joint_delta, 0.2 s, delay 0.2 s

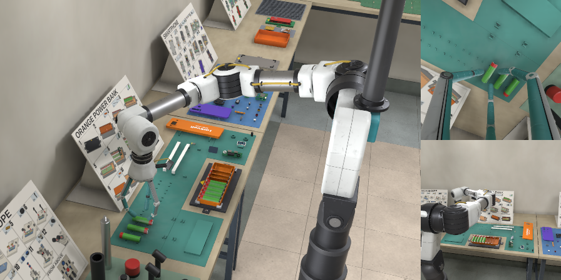R joints 78 11 -89 66 -101 84 144, 570 66 44, -1 0 -100, -2 100 0, 39, tips 0 -26 199, 23 13 200, -23 13 200. Torso joints 405. Base. Camera 65 1356 1227, 20 -81 -55, -96 -27 6

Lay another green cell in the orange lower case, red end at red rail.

R499499500499497494496499t500501500i500500500m500500500 B500500500
